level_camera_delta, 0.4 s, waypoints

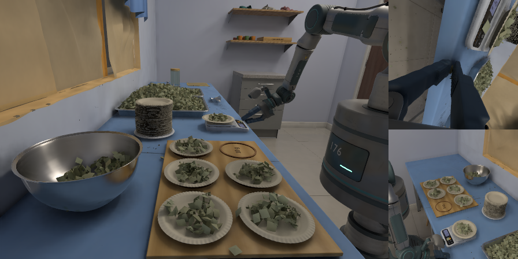R 282 332 1130, -82 57 -4, -57 -82 -3, 6. Base. Camera 342, 1 33 94, 100 -3 0

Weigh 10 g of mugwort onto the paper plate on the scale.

R501500500501501499503 B500500500
